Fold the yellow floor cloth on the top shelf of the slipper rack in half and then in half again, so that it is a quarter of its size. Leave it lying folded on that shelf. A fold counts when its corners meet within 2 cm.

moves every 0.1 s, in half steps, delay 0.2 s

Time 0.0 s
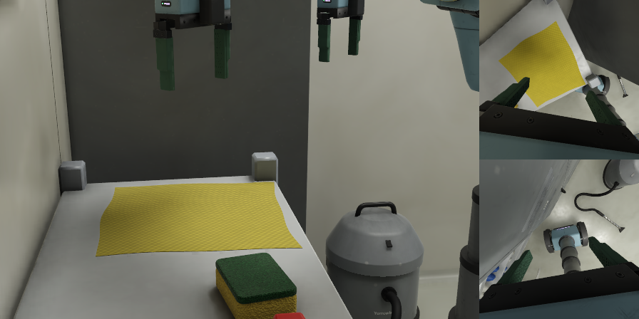C518 R550551581500600499561500579110e598510637 L482545485499600500561500579110e529494426

hold
E490496
E465487
E432475
E402465
E385459
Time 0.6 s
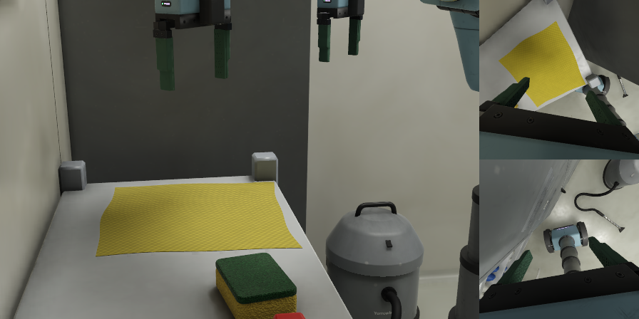C518 R550551581500600499561500579110e598510637 L482545485499600500561500579110e529494426

E387459
E406466
E440478
hold
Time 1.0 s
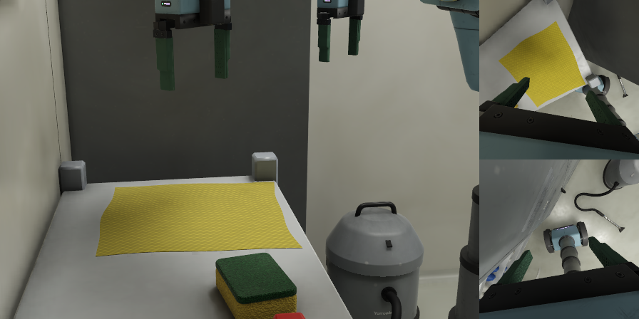C518 R550551581500600499561500579110e598510637 L482545485499600500561500579110e529494426

hold
hold
hold
hold
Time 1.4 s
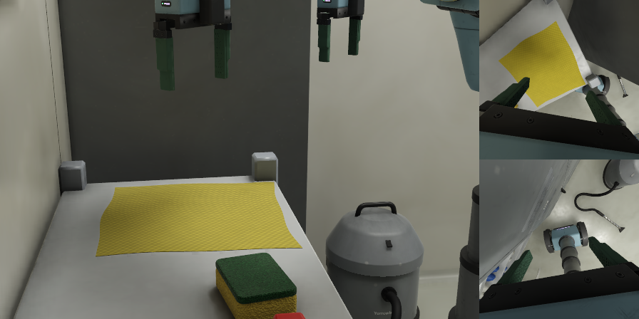C518 R550551581500600499561500579110e598510637 L482545485499600500561500579110e529494426

hold
L504508504500492500494
L508516510500482500484
L509524514500474500500
L511530518500468500490
L513534521500464500500
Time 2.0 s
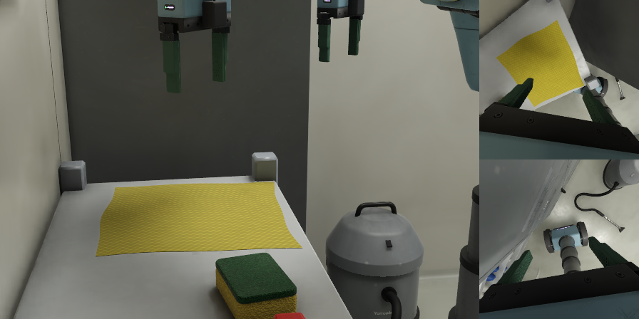C518 R550551581500600499561500579110e598510637 L483547486499600500553500585094e528495426

L513536519500464500489
L513538519500466500500
L513540519500466500490
L511544518500466500500
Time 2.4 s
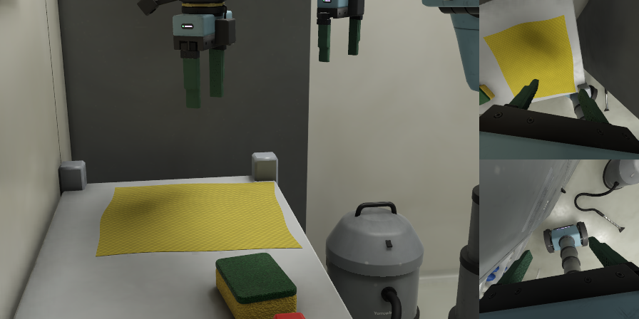C518 R550551581500600499561500579110e598510637 L486554490499600500532500595073e527494427

L511550518500466500492
L511558518500470500500
L511562516502474498500
L506554508502484500500
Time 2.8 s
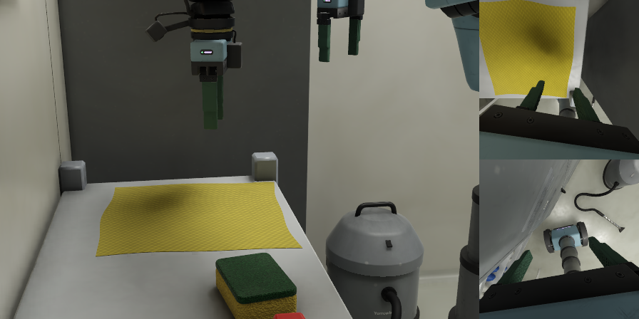C518 R550551581500600499561500579110e598510637 L489565494500600499503501600055e523491432

L502542504500492500500
L502522502
hold
hold
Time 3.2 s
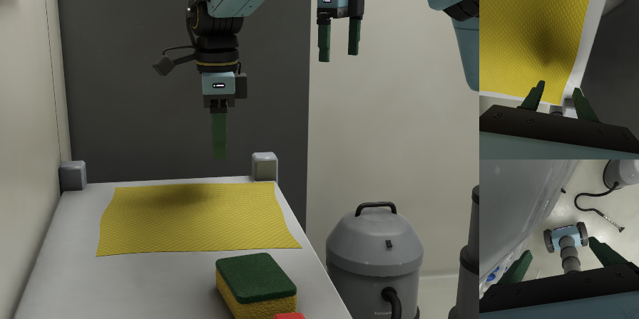C518 R550551581500600499561500579110e598510637 L490576496500600500493500600055e520491436

hold
L500504500
L502528500
L504552500
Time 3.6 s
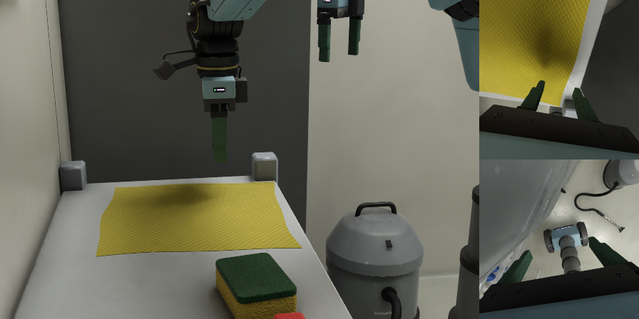C518 R550551581500600499561500579110e598510637 L490576496500600500493500600055e520491436

L504556500
L502546500
L500530500
L500518500
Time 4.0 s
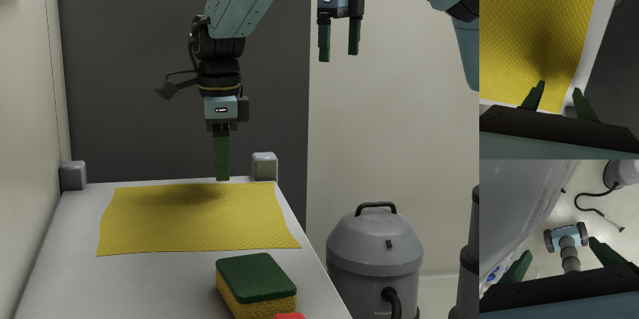C518 R550551581500600499561500579110e598510637 L490586496500600500493500600055e517492440

L500510500
L500508500
L500508498
hold
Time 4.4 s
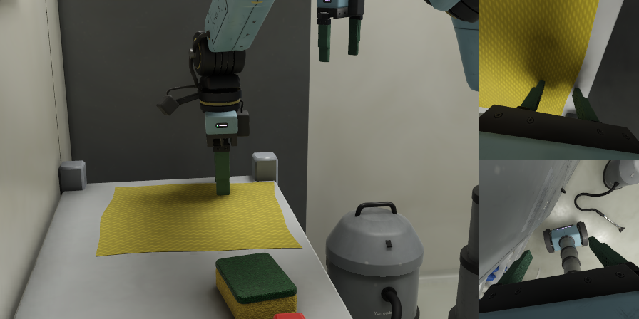C518 R550551581500600499561500579110e598510637 L490590496500600500493500600055e516492441

hold
L500506500502500500460
L500506500502500500460
L502506498502500500490
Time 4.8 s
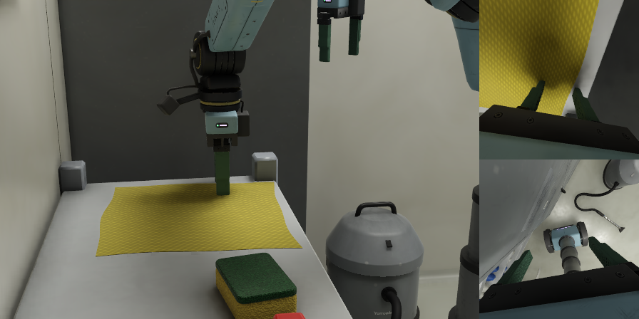C518 R550551581500600499561500579110e598510637 L490590496500600499493501600047e516492441

L502506498502500498490
L502506498500498498490
L502506498500498500490
L502508498500500500490
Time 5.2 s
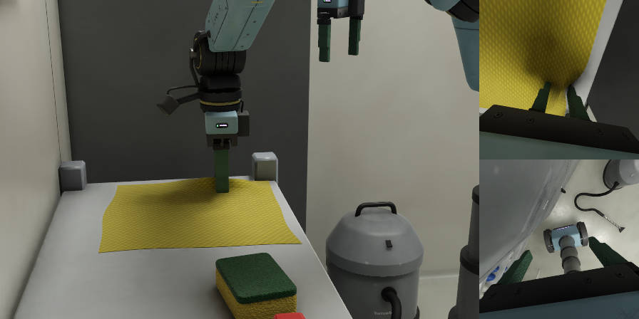C518 R550551581500600499561500579110e598510637 L490590496500600500493500600026e516492441

L502508498502500498490
L500506500502500498492
L500506500500500498493
hold
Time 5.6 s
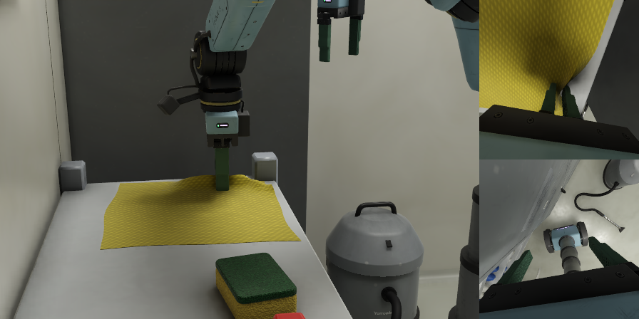C518 R550551581500600499561500579110e598510637 L490590496500600500493500600008e516492441

hold
L502508498500500500495
hold
L502506496
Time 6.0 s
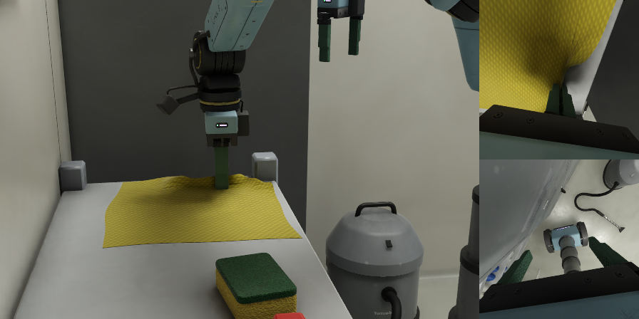C518 R550551581500600499561500579110e598510637 L490590497499600500493500600002e516492441

hold
hold
hold
L502502496508500498500
L500498496516500501500
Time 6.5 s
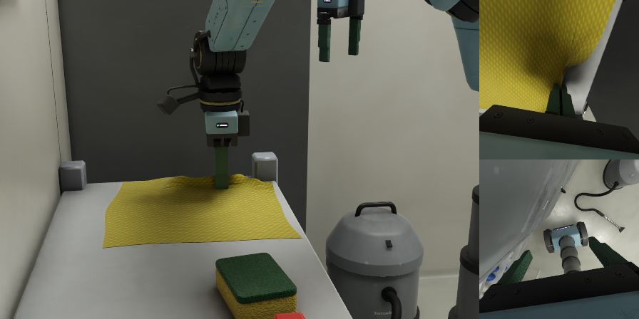C518 R550551581500600499561500579110e598510637 L490590497499600500493500600002e516492441

L500494496518500501500
L502490496516500501500e540564443
L500490498516500501500e556618434
L502492504520500501500e566656448
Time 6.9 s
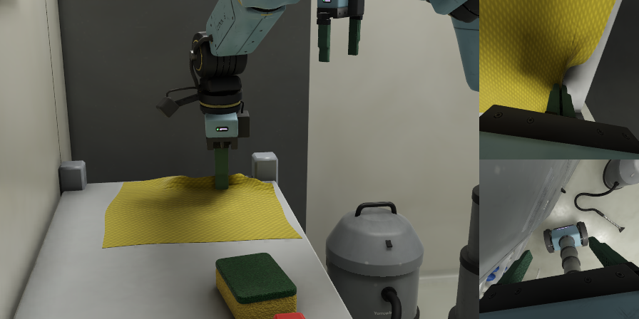C518 R550551581500600499561500579110e598511637 L490589496499599510493490599002e523502430

L502488502526500501500
L500484496528500503500
L500484492528500503500
L500484490530500501500
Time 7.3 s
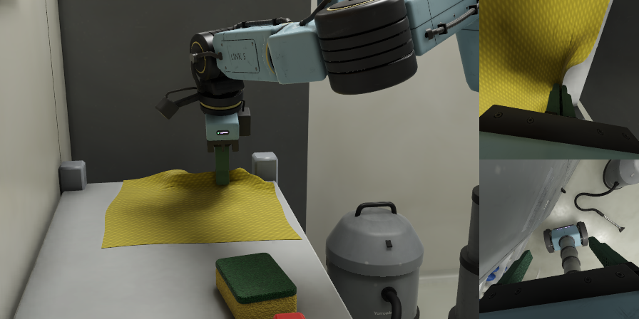C518 R550551581500600499561500579110e598510637 L491586496499596528493472596002e538531421

L500486488532500501500
L501486486530500503500
L501486484530498503500
L501486478530500501500
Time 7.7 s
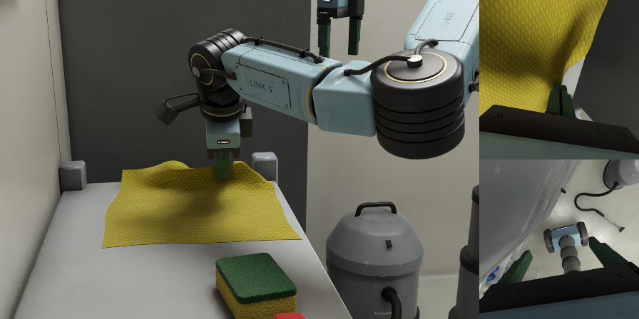C518 R550551581500600499561500579110e598511637 L491583493497587549494451587002e551543419

L501488470530500501500
L503490462530500501500
L504494452526500501500
L504498448520500503500
